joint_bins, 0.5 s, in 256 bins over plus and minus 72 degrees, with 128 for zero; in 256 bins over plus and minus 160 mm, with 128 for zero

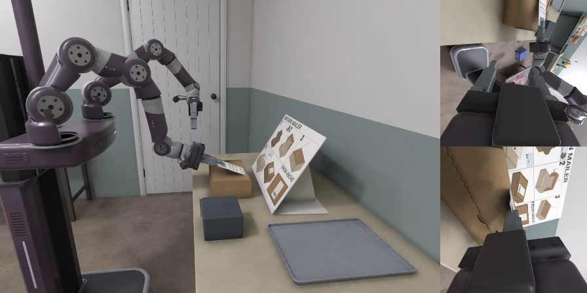R joints -27 33 61 75 31 -62 -95, 558 -45 115, 94 -3 -34, 34 -2 94, 0. L joints 28 52 -7 94 -137 -75 128, 472 243 222, -1 -75 -67, 0 -67 75, 70. Torso joints 744. Base. Camera 447 -948 459, 12 95 -29, 99 -13 0

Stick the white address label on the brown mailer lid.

127 134 129 125 128 125 130 1 128 128 128 128 128 128 128 190 128 128 128 128
